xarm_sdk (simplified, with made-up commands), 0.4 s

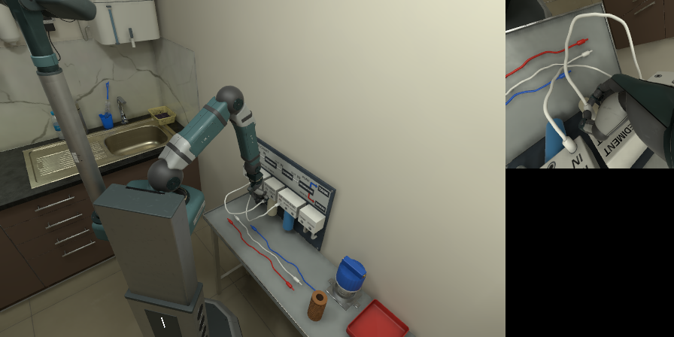R 405 -299 974, -6 -68 -73, 46 63 -63, 3, tips 18 33 107, 20 56 109, 6 45 62. Base. Camera -619 -429 1933, 79 15 -59, 21 -98 3
arm.set_servo_cartesian([404.6, -299.1, 974.4, -139.2, 15.9, 157.3])
arm.set_gripper_position(26)
arm.move_thumb(17.8, 32.9, 106.9)
arm.move_index(19.8, 56.3, 108.9)
arm.move_middle(6.4, 45.4, 62.3)
base.move(0.0, 0.0, 0.0)

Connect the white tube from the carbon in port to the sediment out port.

arm.set_servo_cartesian([413.4, -310.1, 976.2, -139.2, 15.9, 156.8])
arm.set_gripper_position(0)
arm.move_thumb(17.9, 36.4, 104.0)
arm.move_index(20.4, 48.4, 104.8)
arm.move_middle(6.4, 45.4, 62.2)
